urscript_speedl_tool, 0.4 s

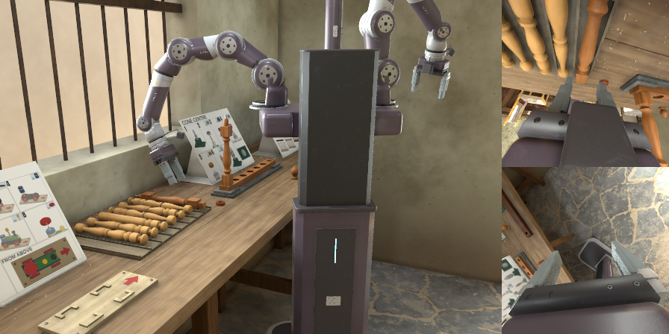R 647 167 1671, 0 96 26, 70 19 -69, 94. L -266 450 1529, 43 88 -18, 37 1 93, 47. Base. Camera 1378, 0 26 97, 100 1 0

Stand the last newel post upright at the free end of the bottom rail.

speedl(in_tool([-0.009, 0.002, -0.005, 0.00, 0.01, 0.00]), a=5) # right
rq_move(0) # right
speedl(in_tool([0.002, -0.006, 0.001, -0.01, 0.00, 0.00]), a=5) # left
rq_move(128) # left
set_base([-0.003, 0.001, 0.002])
